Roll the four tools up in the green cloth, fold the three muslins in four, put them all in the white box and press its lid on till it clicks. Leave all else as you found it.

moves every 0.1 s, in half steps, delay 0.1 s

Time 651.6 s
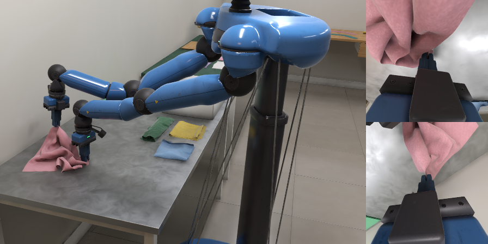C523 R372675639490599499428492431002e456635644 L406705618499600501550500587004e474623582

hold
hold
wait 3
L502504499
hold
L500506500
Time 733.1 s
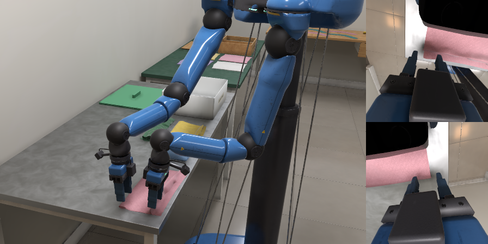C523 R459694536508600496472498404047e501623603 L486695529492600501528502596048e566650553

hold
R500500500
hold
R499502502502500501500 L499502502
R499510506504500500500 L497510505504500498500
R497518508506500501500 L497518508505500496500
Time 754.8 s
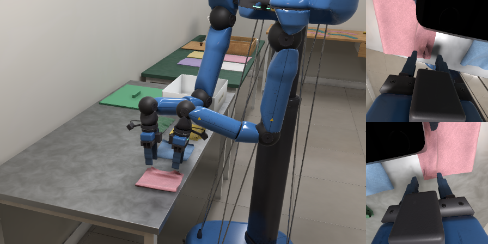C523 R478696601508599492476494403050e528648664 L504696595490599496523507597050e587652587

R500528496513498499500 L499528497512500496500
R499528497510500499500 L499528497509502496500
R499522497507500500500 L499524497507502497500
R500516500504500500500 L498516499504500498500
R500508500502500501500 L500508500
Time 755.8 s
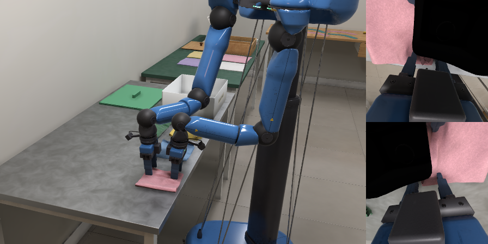C523 R478704600508600504477506403050e525645658 L503704594495600506523495597050e586652587

hold
R500506500 L502506501
R500506500501500498492 L500506500502500501492
hold
hold
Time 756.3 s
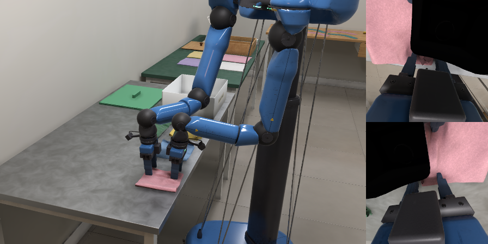C523 R478704600508600504477506403050e525645658 L503704594494600506523495597050e586652587

hold
hold
L502506501
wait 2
R502508501 L502508501
hold
R501506503
hold
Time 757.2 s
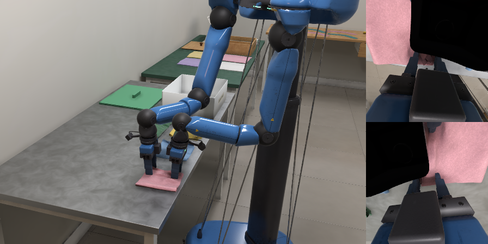C523 R478705600508600504477505403042e525645658 L503704594494600506523496597042e586652587

R501506503503500499491 L500508500503500499490
hold
R502508501 L502506501
hold
R501506503 L501508503501500498500
hold
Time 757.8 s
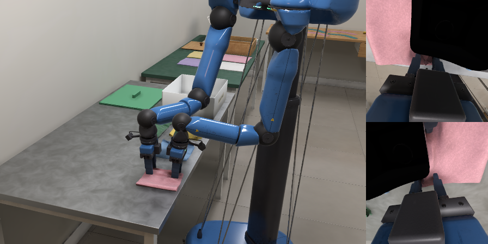C523 R478705600507600504477506403033e525645658 L503704594494600506523495597033e586652587

R501508503501500498492 L500506500503500499492
L500506500503500499500
hold
L502508501
R501508503501500498490 L502508501501500498491
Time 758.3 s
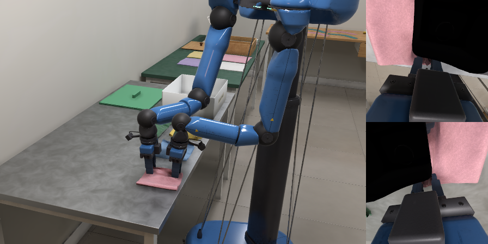C523 R478705600507600504477505403025e525645658 L503704594494600507523495597025e586652587

hold
hold
hold
R501508503504500498493 L500508500502500501493
hold
R501508503501500498500 L502506501501500498497
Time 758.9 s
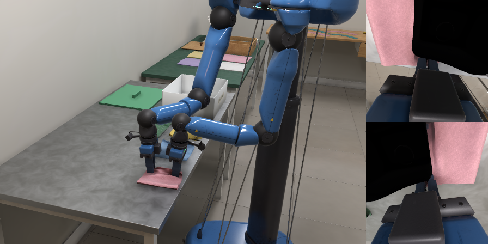C523 R478705600508600504477506403011e525645658 L503705594494600506523495597009e586652587

L501508503
R502508504501500498495
R502510504501500498495
R501508503
L500508500502500501490
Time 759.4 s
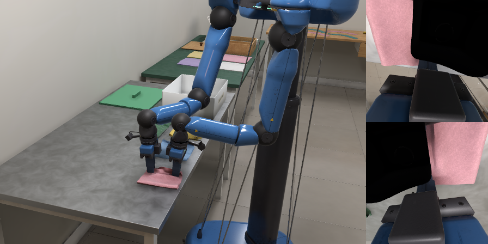C523 R478705600508600504478505403005e525645658 L503705594495600507523495597005e585652587

hold
R501508503501500498490 L500510500
hold
R501510503
L500508500
R501508503
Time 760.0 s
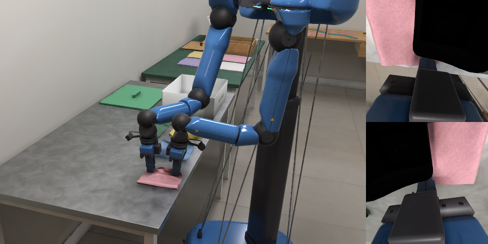C523 R478705600508600503478505403005e525645658 L503705594494600507523495597003e586652587

hold
hold
hold
R500494500498500499500 L500494496497500501500
R499480497494502499500 L500480493492500502500
R497464493490504501500 L498466492489500503500
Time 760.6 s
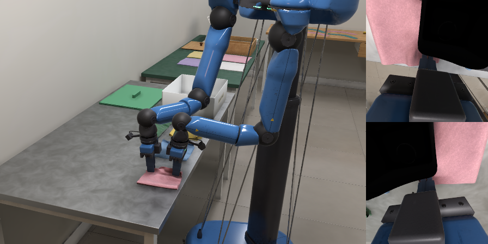C523 R478704600508600502477504403004e525645659 L503703593494600505523496597003e586652587

R497456493490504501500 L498456492488502504500
R498460496490502501500 L500462493491502504500
R498472496493500500500 L499474494493500503500
R499486497 L498486496
hold
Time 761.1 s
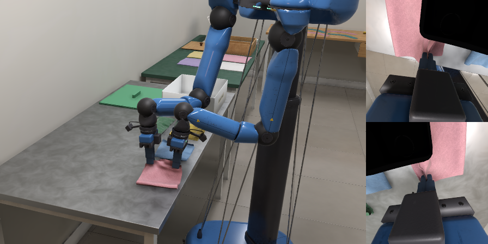C523 R477694598508600494475496403004e526646661 L503694592491600497524505597003e586652587

hold
hold
hold
hold
hold
hold
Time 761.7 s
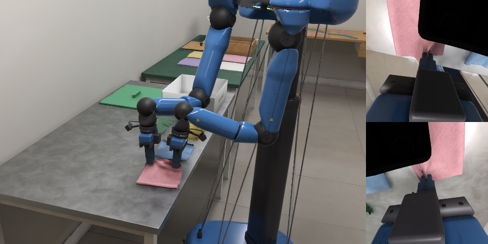C523 R477694598508600494475496403004e525646660 L502694591491600497524505597003e586652587

hold
R501516503501500498500 L503514502502500497500
R500530504505498496500 L504526505506500494500
R500536507507498493500 L505532508510500492500
R501536506507498493500 L505532508510498492500
R500526504503498495500 L505524508509498494500
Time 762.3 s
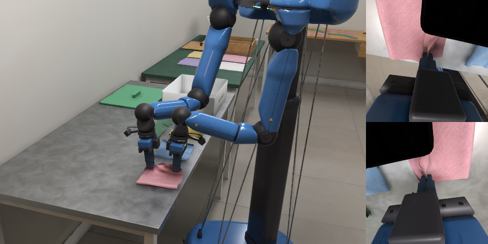C523 R477701599512599498476501403004e524645659 L503700593495600502524499597003e585652587

R499512502502498497500 L505512508508498495510
R502506501 L503504507505496496506
R500502500499500497500 L504502505505496496513
L504502505505496496500
L501500506502496497516
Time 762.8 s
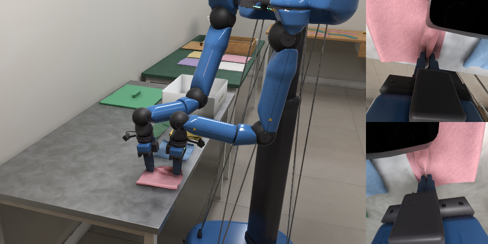C523 R477704599516599499478503403004e523645658 L504703594500600508521492597013e584652587

L501498510501496498500
R502500501 L501498513504496498534
L503498514504496498500
L504498517503498499518
L503500514503498499500
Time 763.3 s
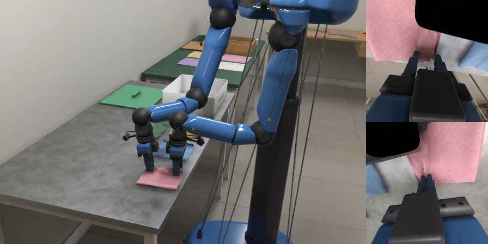C523 R477704600516599499478503403004e523645658 L505702598501599511517489598049e583652587

L502500508501498498500
hold
hold
hold
L498504496500498500500
L495508492502496501500
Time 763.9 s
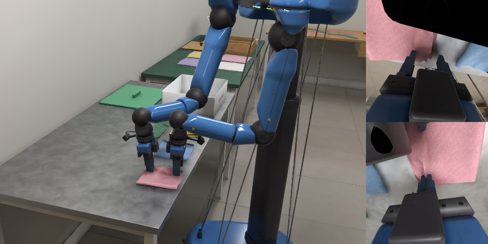C523 R477704600516599499478503403004e523645658 L505703599502599512516488598056e583652587

L496510491502496501500
L498508492500496500500
L499506494
hold
hold
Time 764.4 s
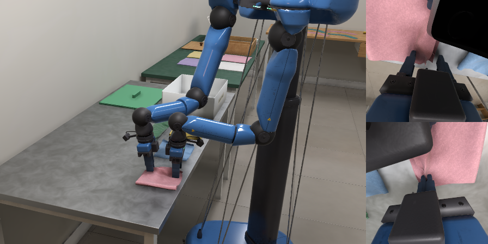C523 R477704600516599499478503403004e523645658 L504704597501599512513488598056e583652587

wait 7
R499500502 L502504501503500499492
R501500503 L502506501503500499484
R502500504
R501500506 L502506501501500498476
R500500504
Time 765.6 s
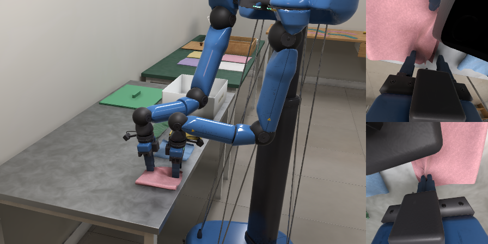C523 R478704600516599499478503403004e523645659 L504704597501599512512488599048e583652587

R500500504 L502506501502500501483
hold
R502500504 L502504501500500500492
R502500504
R501500506 L502504501501500498493
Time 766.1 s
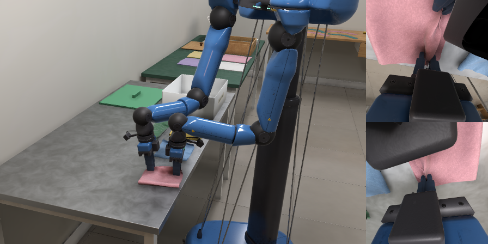C523 R478704601516599499478503403004e524645660 L504704597501599512512488599016e583652587

R501500506
hold
R501500503
L502504501500502500495
L502504501500502500495
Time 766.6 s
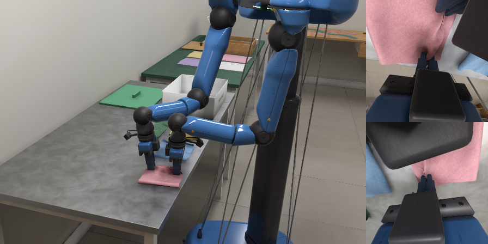C523 R478704603516599499478503403004e524646661 L504704597502599512512488599008e583652587

hold
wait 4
R498498499 L502502501500500500500
R499488497499500502500 L502490497496502502500
R499474494497498505500 L500476493490504505500
R500464493496496507500 L498464492486506508500
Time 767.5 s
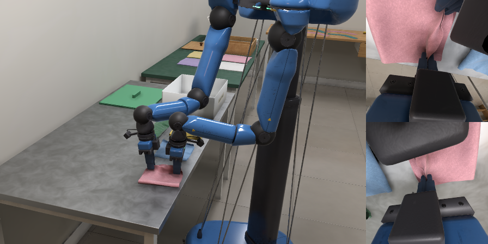C523 R478702602515599499478502403004e524646661 L504703597500600510514490599006e583652587

R501460491494498506500 L499458490485506509500
R499466490494498506500 L498462492487506509500
R499476494 L497474493491504506500
R499488497499498502500 L498486496495502504500
hold
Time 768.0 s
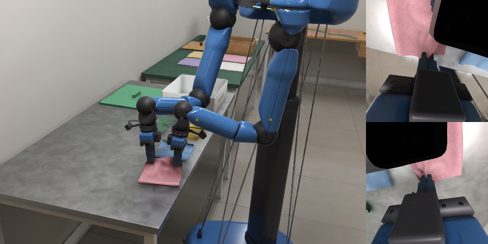C523 R478693600510599495480497402004e526646661 L503694594493600499519502598006e585652587

hold
hold
hold
hold
hold
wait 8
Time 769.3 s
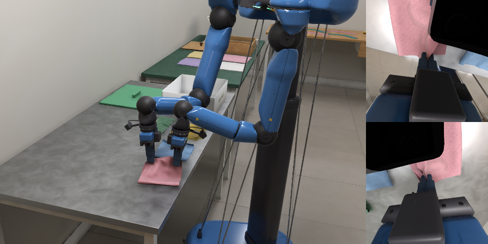C523 R478693600510599495480497402004e526646661 L503694594493600499519503598006e585652587

hold
hold
hold
hold
R498514499501502498500 L501514498498500499500
